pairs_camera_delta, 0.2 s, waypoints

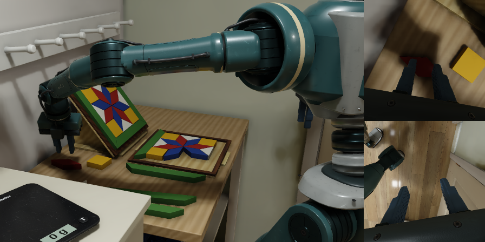R 408 1 1371, -5 94 34, -7 -35 94, 52. L -342 81 1208, -4 77 64, 100 4 1, 27. Base. Camera 567, 4 -94 -35

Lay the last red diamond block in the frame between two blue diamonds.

R: position x=+0 y=+0 z=+0 | L: position x=-1 y=+0 z=+0 rotation rx=-2.6 ry=-7.4 rz=-3.0 grip=+26 | base forward=+0 left=+0 turn_left=+0.0
